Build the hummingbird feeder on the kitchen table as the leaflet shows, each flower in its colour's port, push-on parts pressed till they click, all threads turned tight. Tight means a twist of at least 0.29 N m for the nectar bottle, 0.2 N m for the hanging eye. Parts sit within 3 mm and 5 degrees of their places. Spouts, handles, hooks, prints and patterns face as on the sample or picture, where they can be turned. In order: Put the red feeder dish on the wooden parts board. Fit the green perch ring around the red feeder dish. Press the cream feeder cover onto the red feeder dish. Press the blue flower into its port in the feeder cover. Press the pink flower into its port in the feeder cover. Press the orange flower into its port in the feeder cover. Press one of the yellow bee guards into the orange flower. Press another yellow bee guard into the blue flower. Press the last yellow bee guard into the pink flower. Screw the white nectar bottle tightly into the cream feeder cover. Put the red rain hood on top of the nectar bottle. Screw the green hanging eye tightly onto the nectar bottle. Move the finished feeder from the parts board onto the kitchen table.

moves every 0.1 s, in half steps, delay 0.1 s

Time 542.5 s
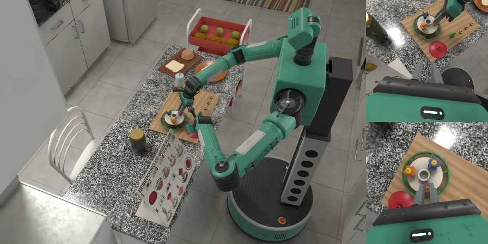C548 R483885613462592488471500596014e575834681 L500857557479582553593500537022e530788439

R502494501 L491520535507498504500
R501478502 L485532554511498505500
R501460511500502500500 L480540567515498506500
R502454540500508494500 L476550582518498509500
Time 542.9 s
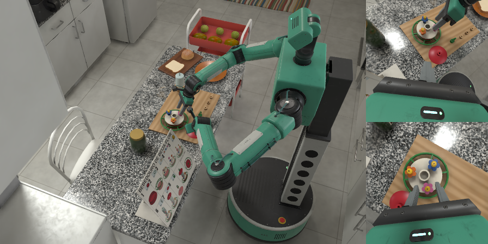C548 R483881614462592489471500596044e574832682 L497864567476577559592500538000e525795446

R504456569499514487500 L471554592520496510500e471572569
R503454596500520484500 L472558596520496510500
R503456613501522480500 L473556592520496510500
R503454619502524478500 L476550581518496509500
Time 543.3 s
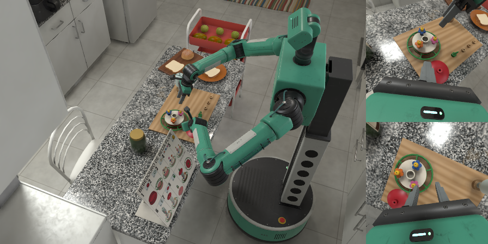C548 R483872633472596493484502599044e575825690 L490876586470566569592500540000e521812460

R503456617502524478500 L480540567516496509500
R504454615501524480500 L484528550513498506500e518570540
R504454615501524480500 L489520534509498505500e521558529
R505454613501524480500 L493510517e514534518
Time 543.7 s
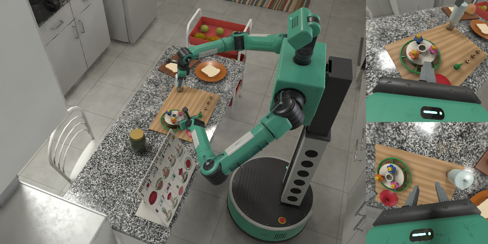C548 R483863658486599498502503600044e576816696 L486883598466558574591500542000e524827469

R504458609501524480500
R502480592503520482500
R503506567502514486500 L502498499
R503526536502508494500
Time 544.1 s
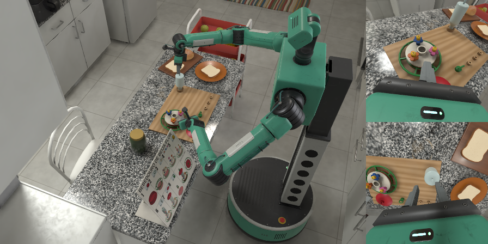C548 R483859677499600499517501599044e575810698 L486883599466557574591500542000e525828469

R503532511
R504522501
R502506499500500500500
hold
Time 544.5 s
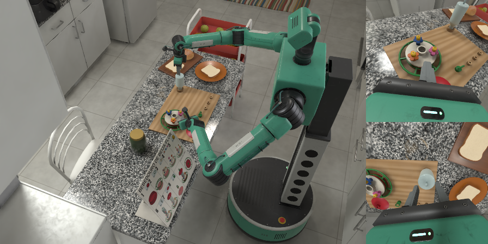C548 R483863679500600500518500598044e575812698 L486883599466557574591500542000e525828469

hold
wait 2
R502496494 L501498498
hold
hold
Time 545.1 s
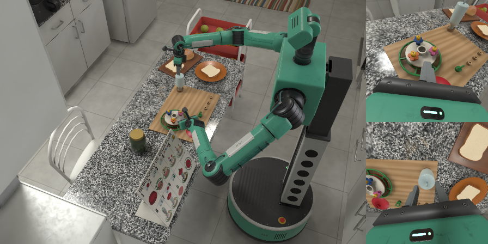C548 R483863679500600500518500598044e575812698 L486883598466557574591500542000e525828469

hold
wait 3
R501498498500500500525 L491508512
R502500499 L481516524
R502514499 L480522528
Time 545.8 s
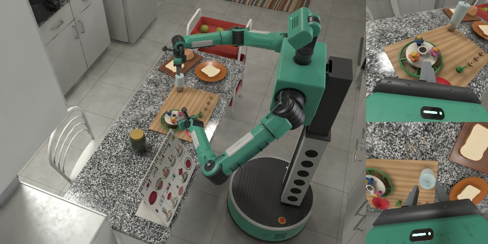C548 R483863678500600500518500598067e575812697 L483885601466557574591500542000e524829473

R504530499 L484522521
R504542499 L491520512
R504548499 L496518505
R504550499 L502520501e508518510
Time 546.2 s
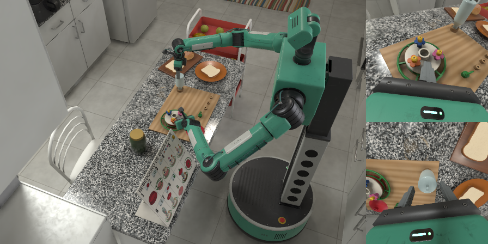C548 R483872678500600499518501598069e576815696 L481890604466557574591500542000e524831477

R502546499 L502518499e511522507
R502538499 L501522496e509516506
R501530498 L501530496
R500516500
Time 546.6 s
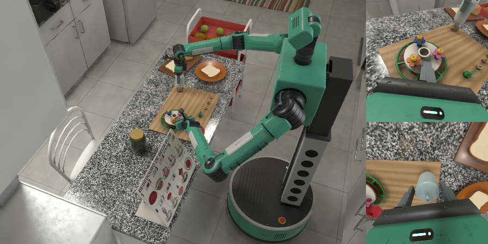C548 R484880678500600500518500598069e576818694 L480891605465555576591500542000e526834477

L504530495
hold
R498498499
hold
hold
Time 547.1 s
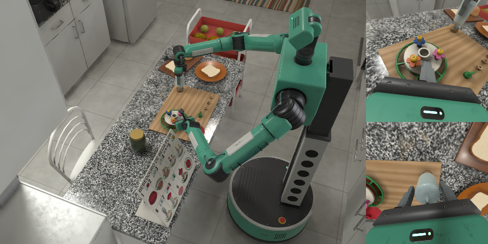C548 R484881678500600500518500598069e576819694 L480891605465554576591500542000e526835477

R498498499
hold
R498500501
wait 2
R501498498
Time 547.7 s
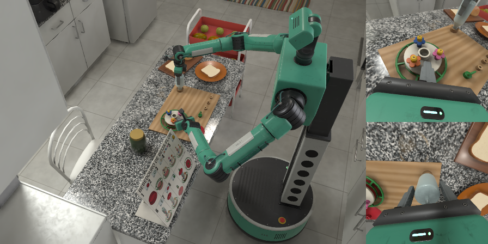C548 R483881678500600500518500598069e575819694 L480891605465554576591500542000e526835477

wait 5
R500500500500500500460
R500500500500500500460
R500500500500500500460
R500498500500500500490
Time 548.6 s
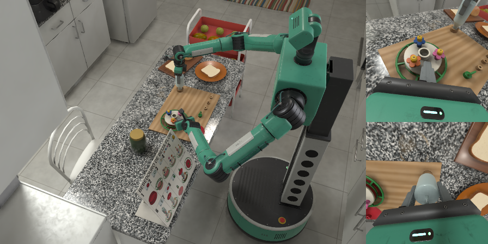C548 R483881678500600500518500598053e575819694 L480891605465554576591500542000e526835477

R500498500500500500490
R500500500500500500490
R501490498
R501470498
R498450491500492500500
R496442476500478500500
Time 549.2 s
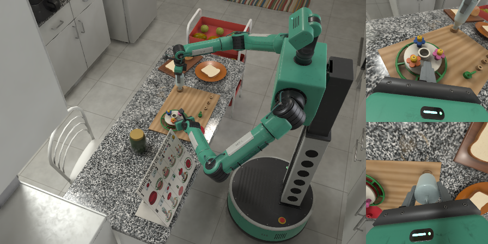C548 R484877678500600500518500598053e575817695 L480891605465554576591500542000e526835477

R493450459501462498500
R489468441501448498500
R488484430500438500500
R488488428500436500500
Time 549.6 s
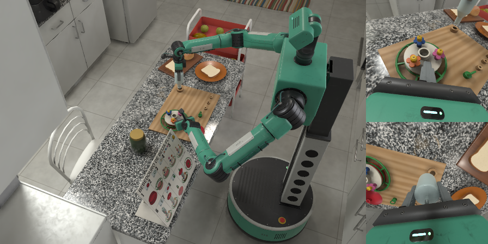C548 R482868668500600500487500599053e571813693 L480891605465554576591500542000e526835477

R490488429500436500500
R490490429500436500500
R488488428500436500500
R488488428500436500500
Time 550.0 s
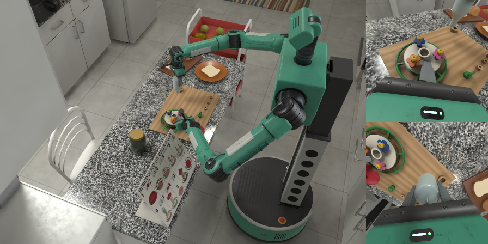C548 R480866653500600500443500582053e565811688 L480891605465554576591500542000e526835477

R488490428500436500500
R488490430501436498500
R488488430501436498500
R490488431500434500500
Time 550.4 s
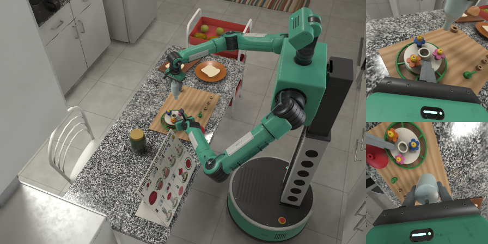C548 R477863638500600500411500546053e559809681 L480891605465554576591500542000e526835477

R490488431500434500500e472494459
R490488431500436500500
R489490433498440499500
R489490441500446500500
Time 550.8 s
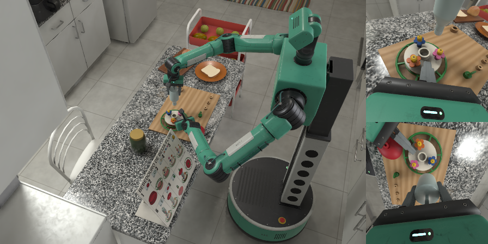C548 R475861623500600500400500500053e553807673 L480891605465554576591500542000e526835477

R492494452500458500500
R496500468500470500500
R498506483500482500500
hold
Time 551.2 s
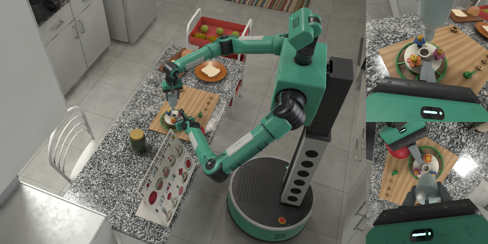C548 R474860614500600500404500472053e550805668 L480891605465554576591500542000e526835477

hold
hold
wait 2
R501502502
hold
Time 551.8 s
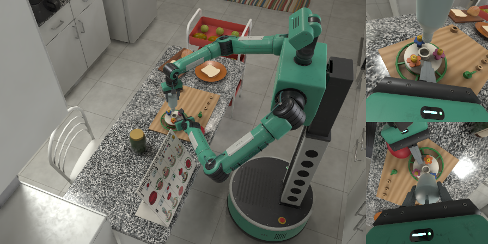C548 R474861614500600500404500471053e550806667 L480891605465554576591500542000e526835477

hold
hold
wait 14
R504506493
R507512483
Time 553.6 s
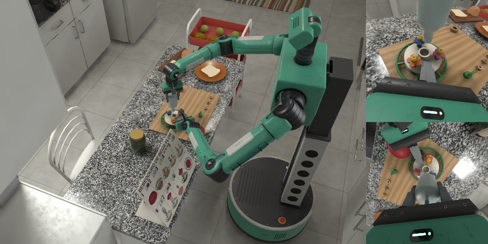C548 R474861614500600500404500471053e550806667 L480891605465554576591500542000e526835477

R508514477
R508514479
R505518489
R501522498
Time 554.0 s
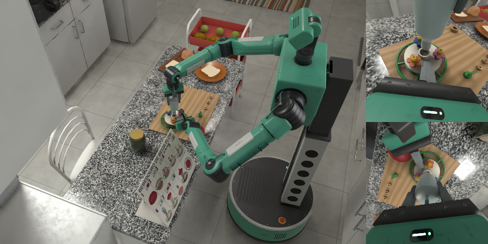C548 R475864609500600500404500470053e550808666 L480891605465554576591500542000e526835477

R499520502
R499514502
R500512500
R502512501
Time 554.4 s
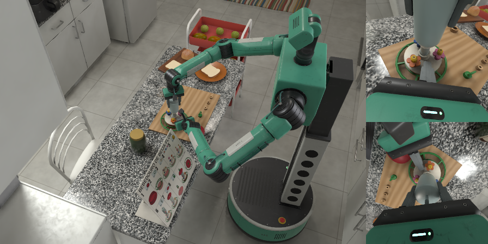C548 R475868609500600500404500471053e550809665 L480891605465554576591500542000e526835477

R502512501
R499510502
hold
hold
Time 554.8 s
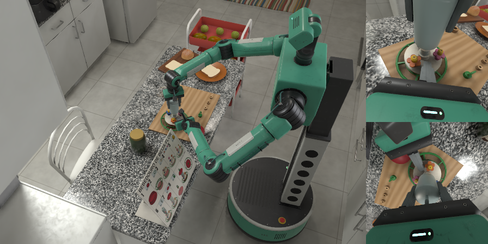C548 R475869609501600500404501471053e550810664 L480891605465554576591500542000e526835477

R502506501
hold
R502506501499506502500
R500508500499544502500
R500510500499588502500
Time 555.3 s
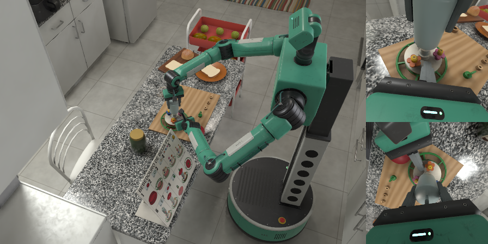C548 R475869609501600500403501476053e550810664 L480891605465554576591500542000e526835477

R500510500499608502500e508528492
R501510502499612502500e508530492
R501510502499614502500e508528492
R500510500499614502500
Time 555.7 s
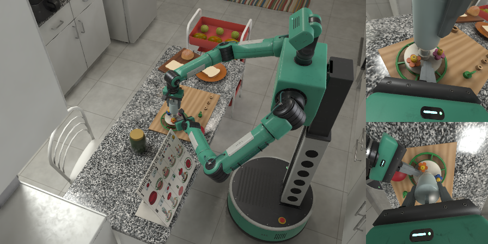C548 R475870609500600500413500550053e551815663 L480891605465554576591500542000e526835477

R502510501499614502500
R501510502499614502500
R501510502500614500500
R501510502500614500500
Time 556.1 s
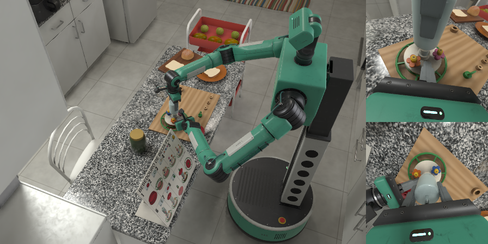C548 R475870609500600500478500598053e552819661 L480891605465554576591500542000e526835477

R501510502499614502500e511530484
R501510502498614501500e511532482
R501510502498614501500e509530482
R501510502498614501500e509528484
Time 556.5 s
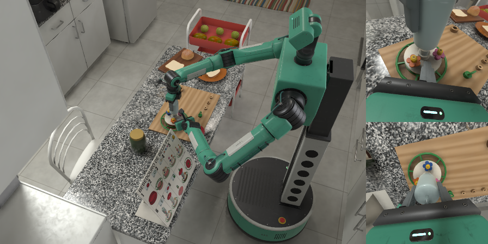C548 R475870609500600500557500582053e554824658 L480891605465554576591500542000e526835478

R501510502498614499500e508528479
R501508502498614499500
R501506502498612499500e505512491
R502502501498612499500
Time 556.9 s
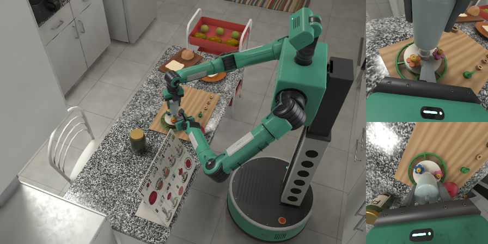C548 R475870610500600500599500514053e556828655 L480891605465554576591500542000e526835478

R502498501498614499500
R502496501498606501500
R502494501498568501500
R501494502498526501500
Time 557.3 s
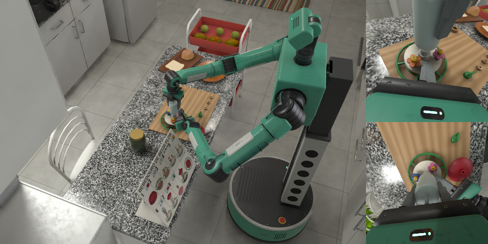C548 R475870609500600501581500441053e557831652 L480891605465554576591500542000e526835477

hold
hold
R500496500498500499513
R500500500498492499500
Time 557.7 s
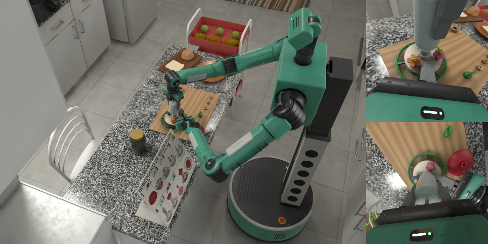C548 R475870610500600501578500437053e557831651 L480891605465554576591500542000e526835477

R500500500498450499500
R501504502500406500500
R499502502500386500500
R500502500500382500500
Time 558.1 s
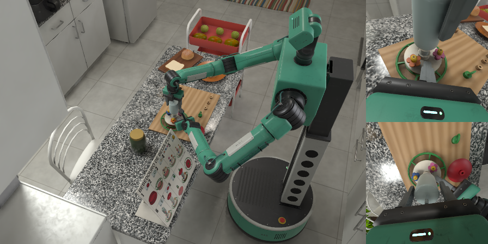C548 R475870609500600500598500478066e556828655 L480891605465554576591500542000e526835477

R501500502500380500500
R501500502501380498500
R500500500501382498500e491478510
R500500500500382500500
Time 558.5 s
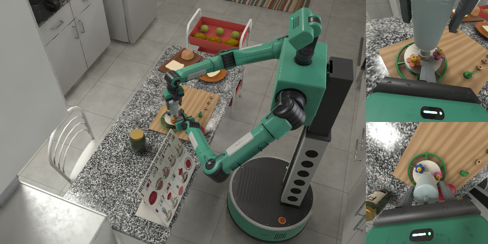C548 R475870609500600500585500552066e554823659 L480891605465554576591500542000e526835477

R499500502500380500500
R499498502500380500500
R500500500501382498500
R500500500501382498500
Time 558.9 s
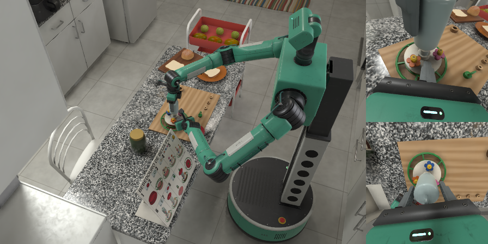C548 R475870609500600500504500600066e552817662 L480891605465554576591500542000e526835477

R501500502501382498500e496484505
R501500502500380500500
R502502501500380500500
R500500500501380498500
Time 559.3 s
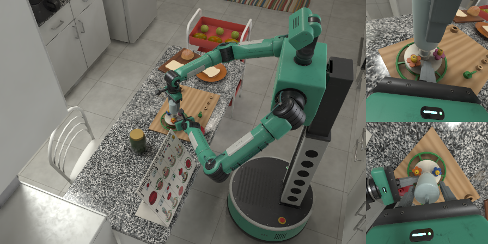C548 R475870609500600500426499567066e551813664 L480891605465554576591500542000e526835477

R500498500501382498500
R500500500499382498500
R499500502500380500500e495488503
R499500502500380500500
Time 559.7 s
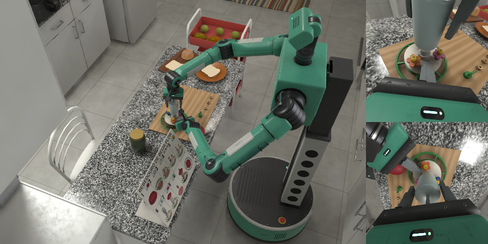C548 R475870609500600500401500487066e550809665 L480891605465554576591500542000e526835477

R501500502501382498500
R499498502501382498500
R499500502500380500500
R500500500500380500500
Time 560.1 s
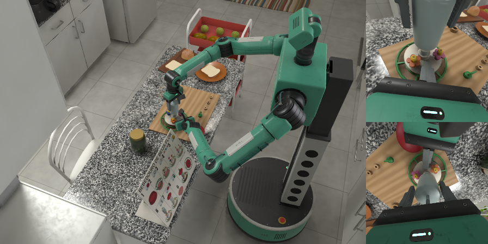C548 R475870609500600500438500422066e549806666 L480891605465554576591500542000e526835477

R502500501501382498500
R500500500501390498500e497496495
R499500502500430500500
R499500502500472500500
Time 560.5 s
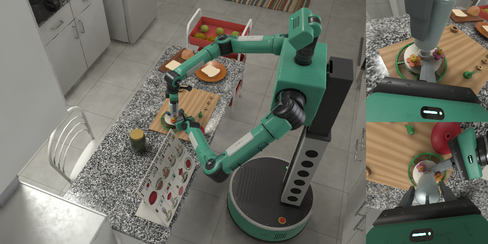C548 R475870609500600500525500403066e549803666 L480891605465554576591500542000e526835477

hold
hold
hold
hold
R502500501500502500460
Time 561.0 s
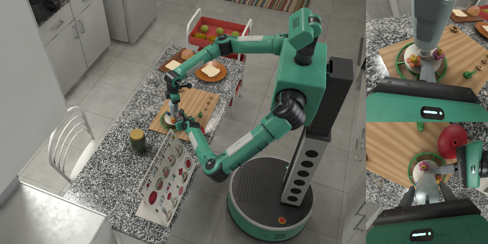C548 R475870609500600500530500405066e549803666 L480891605465554576591500542000e526835477

R502500501500510500460
R499500502500548500460
R499500502500592500490
R500500500500614500490
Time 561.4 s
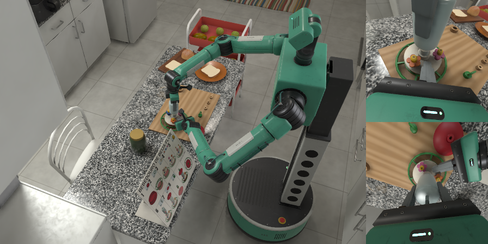C548 R475870609500600500496500400053e549804666 L480891605465554576591500542000e526835477

R501500502500618500490
R501500502498620499500
R501500502498620501500
R502500501498620499500
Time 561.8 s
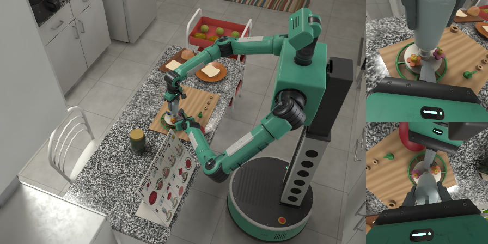C548 R475870609499600500421500439053e550807666 L480891605465554576591500542000e526835477

R502500501498620499500e505522491
R502500501498618499500
R502500501498618501500
R502500501498620501500
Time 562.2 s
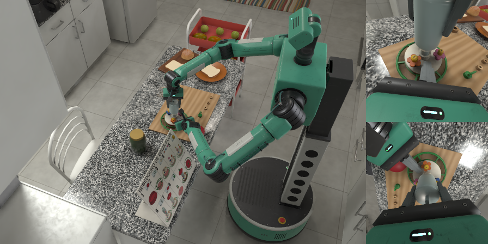C548 R475870609500600501402500521053e551811664 L480891605465554576591500542000e526835477

R502500501498620501500
R500500500498618501500
R501500498498618501500e507528489
R501500498498620501500
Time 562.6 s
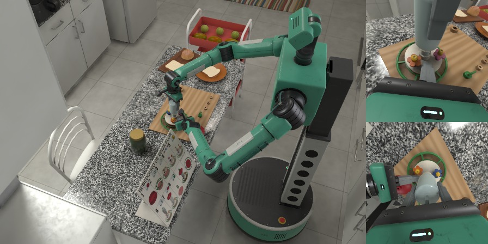C548 R475870610500600501444499583053e551813663 L480891605465554576591500542000e526835477

R501500498497620503500
R500502500497618503500
R501502498497618503500
R501502498497620503500
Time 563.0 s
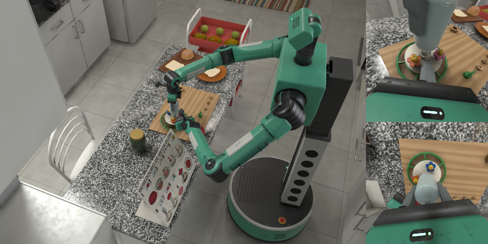C548 R475870610501600501538499592053e553819661 L480891605465554576591500542000e526835477

R501502498497620503500e511530484
R501502498497618503500
R499502498499618502500
R499502498498618501500
